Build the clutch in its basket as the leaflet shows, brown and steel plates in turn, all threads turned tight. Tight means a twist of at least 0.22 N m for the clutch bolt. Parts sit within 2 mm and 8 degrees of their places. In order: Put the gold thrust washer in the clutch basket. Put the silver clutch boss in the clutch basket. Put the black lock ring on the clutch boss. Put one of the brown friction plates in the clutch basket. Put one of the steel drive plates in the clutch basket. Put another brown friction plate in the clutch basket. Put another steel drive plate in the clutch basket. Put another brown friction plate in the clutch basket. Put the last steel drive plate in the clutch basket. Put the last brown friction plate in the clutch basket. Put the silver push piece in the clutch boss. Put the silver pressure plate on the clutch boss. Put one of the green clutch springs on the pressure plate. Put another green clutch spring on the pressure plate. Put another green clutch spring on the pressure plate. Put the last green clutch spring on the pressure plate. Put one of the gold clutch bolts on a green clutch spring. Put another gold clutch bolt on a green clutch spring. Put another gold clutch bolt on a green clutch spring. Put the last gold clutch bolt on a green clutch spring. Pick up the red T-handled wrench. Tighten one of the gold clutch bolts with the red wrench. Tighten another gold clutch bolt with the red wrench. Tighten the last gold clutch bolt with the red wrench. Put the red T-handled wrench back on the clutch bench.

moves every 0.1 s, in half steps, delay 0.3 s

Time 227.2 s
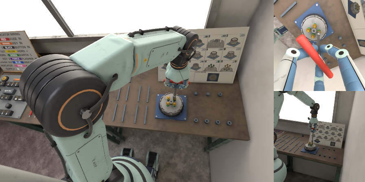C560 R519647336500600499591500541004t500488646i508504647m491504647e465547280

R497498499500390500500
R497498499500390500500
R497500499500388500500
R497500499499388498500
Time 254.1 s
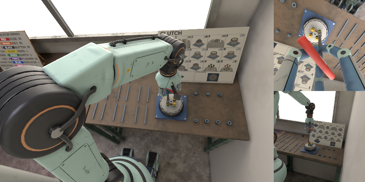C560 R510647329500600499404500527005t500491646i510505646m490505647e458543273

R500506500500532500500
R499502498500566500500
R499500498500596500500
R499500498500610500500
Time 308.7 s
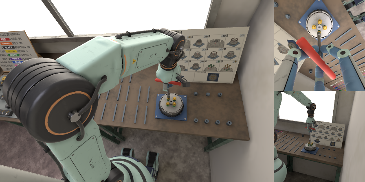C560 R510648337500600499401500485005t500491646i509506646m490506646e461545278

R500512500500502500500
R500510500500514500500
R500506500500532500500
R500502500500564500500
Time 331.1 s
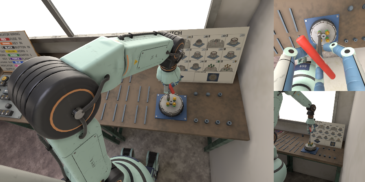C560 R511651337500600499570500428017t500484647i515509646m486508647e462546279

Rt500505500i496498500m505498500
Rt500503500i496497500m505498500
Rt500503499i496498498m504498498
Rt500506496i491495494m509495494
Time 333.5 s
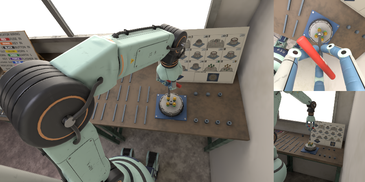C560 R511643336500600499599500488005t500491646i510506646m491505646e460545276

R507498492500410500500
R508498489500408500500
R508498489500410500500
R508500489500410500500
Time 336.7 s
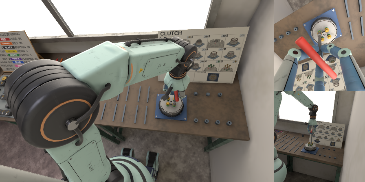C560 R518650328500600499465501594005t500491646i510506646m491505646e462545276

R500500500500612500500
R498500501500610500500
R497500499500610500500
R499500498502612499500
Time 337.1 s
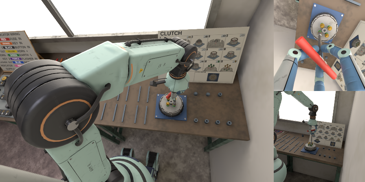C560 R517650328500600499537501593005t500491646i510506646m491505646e462545276

R500500500502610499500
R500500500500610500500
R498500501500610500500
R498500501500612500500
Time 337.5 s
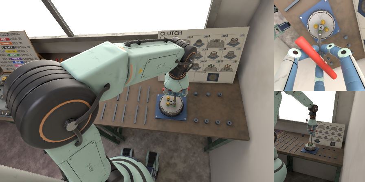C560 R517650328500600499593500536005t500491646i510506646m491505646e462545276

R500500500500612500500
R501500502500610500500
R501500502500610500500
R500500500500610500500
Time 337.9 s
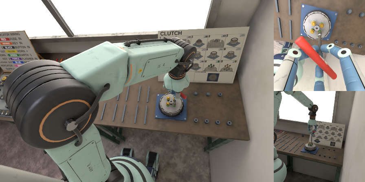C560 R517650328500600499584500446005t500491646i510506646m491505646e462545276

R500500500500610500500
R500500500500612500500
R501500502500606500500
R501500502500586500500
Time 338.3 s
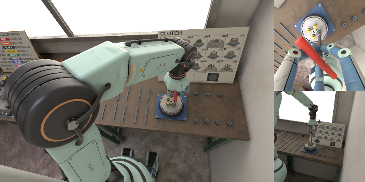C560 R517650328499600499518499402005t500491646i510505646m491505646e462545276

R500498500500564500500
R500488500500534500500
R500478500500508500500
R500482500500484500500
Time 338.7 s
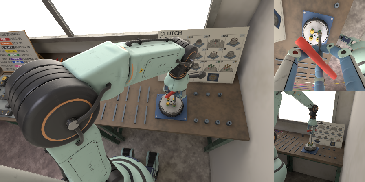C560 R517650328499600499449499414005t500491646i510506646m491505646e462545276

R500494500500464500500
R500500500500432500500
R500500500500404500500i487494493m512492492
R499498498500392500500
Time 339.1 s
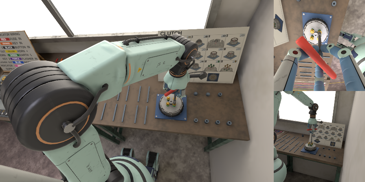C560 R517647328499600499449499414005t500491646i510506646m491505646e461545275

R499498498500388500500
R499500498500388500500
R500500500500390500500
R500500500500390500500
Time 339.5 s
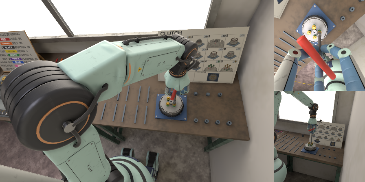C560 R517647328499600499506499400005t500491646i510506646m491504646e461545275

R500498500500388500500t500509496m514494492
R499498498500388500500
R500498500501388502500
R502500499501388502500i488492492m514494492
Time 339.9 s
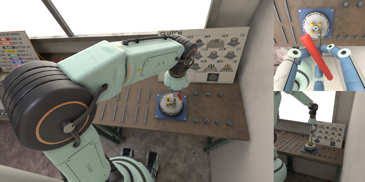C560 R517647328500600499584500446005t500491646i510506646m491503646e461545275

R502500499500388500500
R500500500500388500500
R500498500500388500500
R502498499500390500500
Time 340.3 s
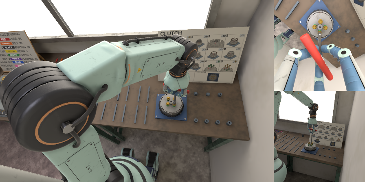C560 R517647328499600499596501526005t500491646i510506646m491504646e461544275

R502500499500388500500
R501500502500388500500
R501500502500388500500
R500498500500390500500
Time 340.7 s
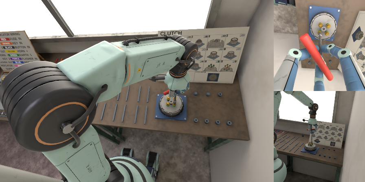C560 R517647327500600499545501589004t500491646i510506646m491504646e461544275

R500498500500388500500m514495492
R500498500500388500500
R498500501500390500500
R498500501500390500500
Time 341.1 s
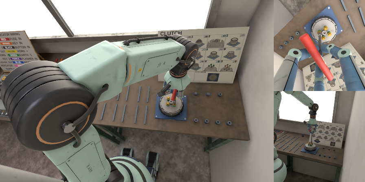C560 R518647328499600499464500593004t500491646i510506646m491504646e461545275

R500500500500392500500
R500498500500410500500
R500498500500436500500
R500498500500466500500
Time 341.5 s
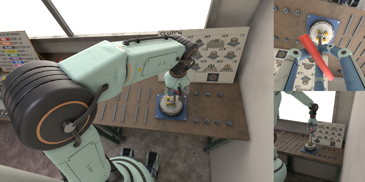C560 R517647328499600499407500537005t500491646i510506646m491504646e461545275

hold
hold
R502502499500496500500
R503504501500492500500
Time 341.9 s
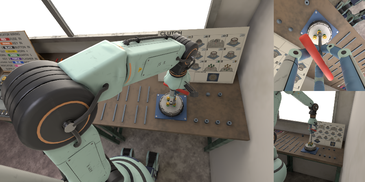C560 R517647328499600499400499498005t500491646i510506646m491504646e461545275

R503504501
hold
R500506500t500509495i488491493m514496492
R500510500502502499500
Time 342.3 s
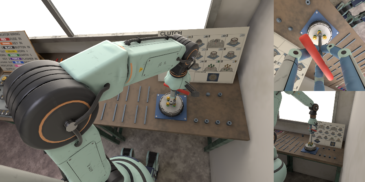C560 R518648328499600499400499495004t500491646i510506646m491504646e462545275

R500510500502514499500
R499506498500532500500
R499502498500566500500
R499500498500596500500
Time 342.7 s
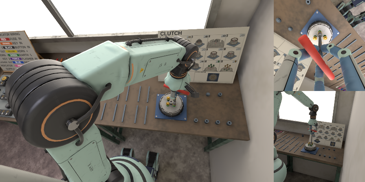C560 R518650328500600500400500496005t500491646i511506646m492505646e462545276

R499500498500608500500i486492491m513494492
R499500498500612500500
R497500499500612500500
R497500499500612500500t501509495i486493492m512494492
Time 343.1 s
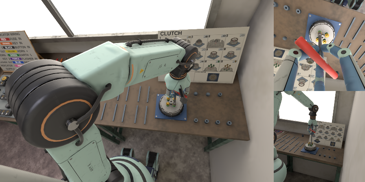C560 R518650328500600500413500549005t500491646i511505646m492506646e462545276

R498500501500614500500
R500500500500614500500
R500500500500612500500
R497500499500612500500
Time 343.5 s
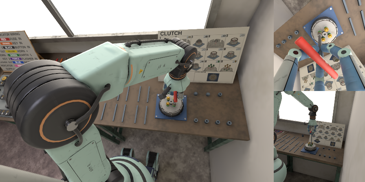C560 R517650327500600499478501598005t500491646i511506646m492505646e462545276

R498500501500612500500
R498500501500612500500
R498500501500614500500
R498500501500614500500
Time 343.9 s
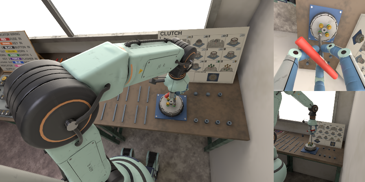C560 R517650327500600499558501581005t500491646i511506646m492506646e462545276

R501500502500614500500t501508496i486493492m512493493
R501500502500612500500
R501500502500612500500
R498500501500612500500
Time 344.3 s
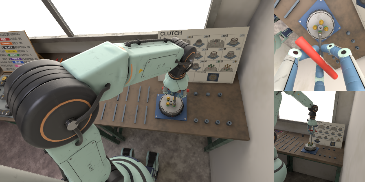C560 R517650328500600499599501510005t500491646i511506646m492506646e462545276

R500500500500614500500
R501500502500614500500
R501500502500612500500
R501500502500614500500
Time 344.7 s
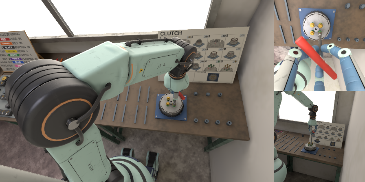C560 R517650328499600499574500433005t500491646i511506646m491505646e462545276

R502500499500612500500
R502500499500608500500
R500500500500590500500t501509496m512493493
R500498500500564500500t501509495
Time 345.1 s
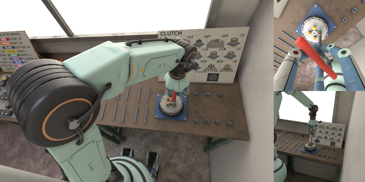C560 R517650328499600500498500400005t500491646i511506646m491505646e462545276

R500488500500534500500
R500478500500508500500
R500482500500486500500
R500492500500464500500
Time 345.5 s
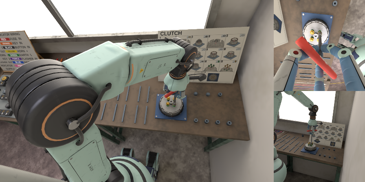C560 R517650328499600500443499418005t500491646i510506646m491505646e462545276

R501500502500432500500t501508495i485493491
R500500500500404500500
R497500499500392500500
R497498499500388500500
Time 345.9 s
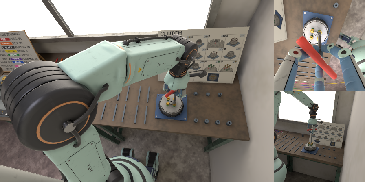C560 R517647328499600500459499409005t500491646i510506646m491505646e461545275

R498498501500388500500
R500500500500390500500
R499500498500390500500
R499500498500388500500
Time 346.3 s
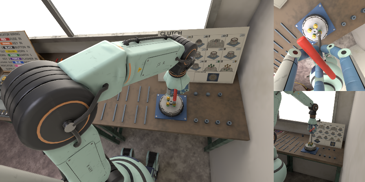C560 R517647328499600499537500407005t500491646i510506646m491505646e461545275

R499498498500388500500
R499498498500388500500
R501498497500390500500
R501500497500388500500
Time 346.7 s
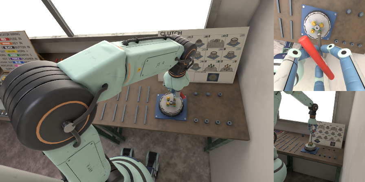C560 R517648328500600499594500465005t500491646i510506646m491504646e461545275

R502500499500388500500
R502500499500390500500
R502500499498388501500
R502498499498388501500
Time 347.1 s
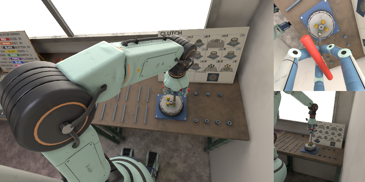C560 R517648327500600499589500546005t500491645i510507646m491504646e461544275

R500498500500388500500t501508496i487492492m514495493
R500498500500390500500
R502500499500388500500
R503500501500388500500
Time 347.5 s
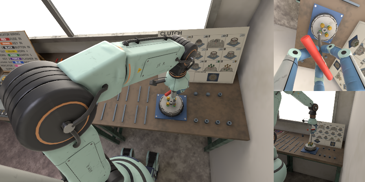C560 R517648327500600499526501597005t500491645i510507646m491504646e461545275

R501500502500388500500
R501498502500390500500
R501498502500388500500
R501498502500392500500
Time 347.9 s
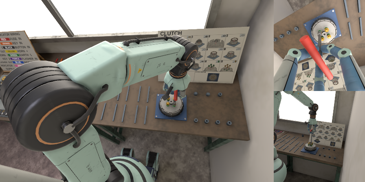C560 R518648327500600499446500584005t500491646i510506646m491504646e461545275

R500500500500412500500
R500500500500436500500
R500498500500466500500t501508496i487491491m514496492
R500498500
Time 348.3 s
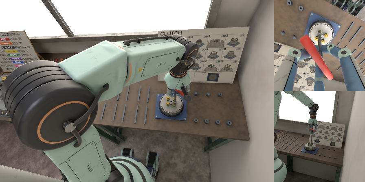C560 R518647328500600499404500527005t500491646i510506646m491504646e461545275

R500500500500498500500
hold
hold
R496500502
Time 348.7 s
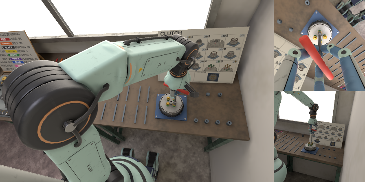C560 R518648328500600499400499498004t500491646i510506646m491504646e461545275

R496502505
R497502504
R501502502
R500506500
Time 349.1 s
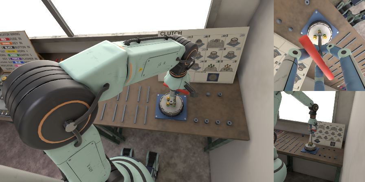C560 R517648328499600499400499497004t500491646i510506646m491504646e461545275

R500512500500502500500
R500510500500514500500
R502506499500532500500
R501502497500566500500t501508496i487493492
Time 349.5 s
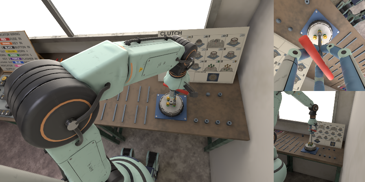C560 R517649328500600499400500498004t500491646i510505646m491504646e462545276

R501502497500596500500
R501502497500608500500
R501502497500612500500
R501500497500612500500
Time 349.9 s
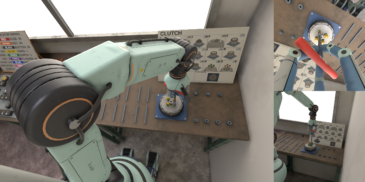C560 R517650328500600499406500533005t500491646i511505646m492505646e462545276

R499500498500612500500
R499500498500612500500
R499500498500612500500
R500500500500612500500t501508496i485494492m512494493
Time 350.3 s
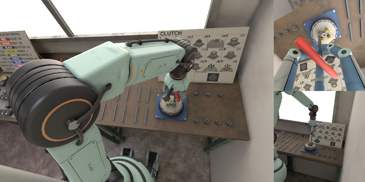C560 R518650328500600499461500592005t500491646i511505646m492505646e462545276

R500500500500612500500t501508496
R498500501500610500500t501508496
R497500499500610500500t501508496
R499500498500612500500t501508496
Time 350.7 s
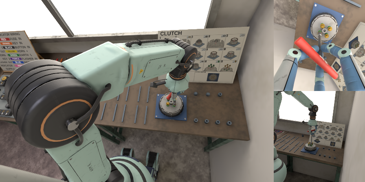C560 R517650327500600499533501594005t500491646i511505646m492505646e462545276

R500500500500612500500t501508496
R499500503500612500500t501508496
R498500501500614500500t501508496
R500500500500614500500t501508496
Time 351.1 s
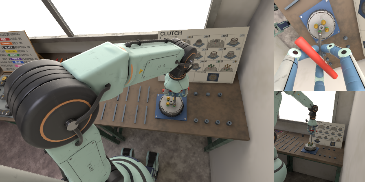C560 R517650327500600499596500530005t500491646i511506646m492505646e462545276

R500500500500612500500t501508496
R501500502500612500500t501508496m511493493
R501500502500612500500t501508496
R500500500500612500500t501508496i485494491
